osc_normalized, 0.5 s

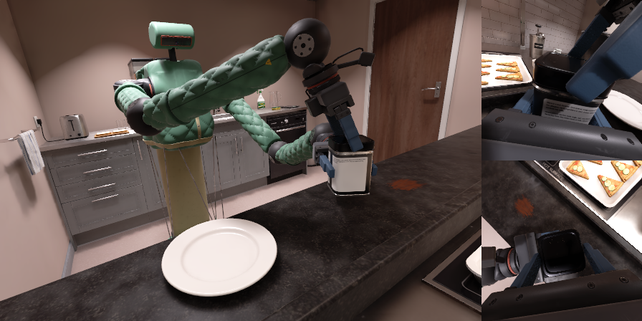R 1083 57 170, 22 33 -92, 82 -57 -1, 81. L 1099 52 106, 82 -56 -14, -56 -83 0, 74. Camera 1401 -376 290, -84 46 -28, 50 86 -9

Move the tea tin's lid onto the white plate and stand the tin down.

[-0.004, -0.003, 0.155, 0.000, 0.000, 0.000, -0.29, 0.000, 0.000, 0.000, 0.000, 0.000, 0.000, -0.16]
